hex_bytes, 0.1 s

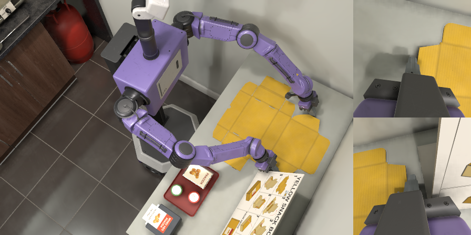R 350 1512 364, 60 68 -41, -56 0 -83, 0. L 559 1512 663, 44 85 -30, -57 0 -82, 0. Base. Camera 1531, -7 91 40, 100 8 0

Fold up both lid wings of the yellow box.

83D7E07CD800800800FFF82A81B7C6800800800FEB800800800
